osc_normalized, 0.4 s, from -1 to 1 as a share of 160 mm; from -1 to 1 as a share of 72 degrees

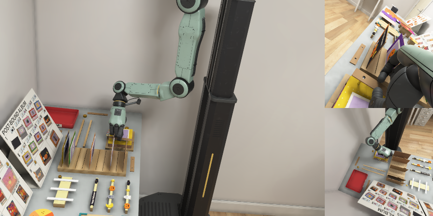R 341 13 54, -3 12 -99, 11 99 12, 6, tips 23 38 129, 24 71 130, 8 54 76, -14 52 67. Base. Camera 326 1595 1071, -10 -88 -46, -99 5 12

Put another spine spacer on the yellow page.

[-0.002, 0.017, -0.014, 0.000, 0.000, 0.012, 1.00, 0.000, 0.000, 0.000, 0.000, 0.000, 0.000, 0.000, 0.000, 0.000, 0.000, 0.000, 0.000, 0.000, 0.000, 0.000]
